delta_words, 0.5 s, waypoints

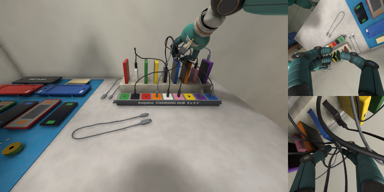R 155 84 454, -9 64 76, -79 -51 34, 20, tips 0 -20 146, 12 17 147, -12 17 147. L -174 -109 272, 27 96 1, -74 20 64, 16, tips 0 18 130, 12 -16 131, -12 -16 131. Base. Head 0 33. Camera 259, 0 54 84, 100 0 0

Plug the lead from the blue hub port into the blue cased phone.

R left 1 up 4 near 1 tipaway 1 close 12t500507500i500494500m500495500 L down 1 away 1 ccw 1 open 1t500500499i500500500m500500500 B500501500
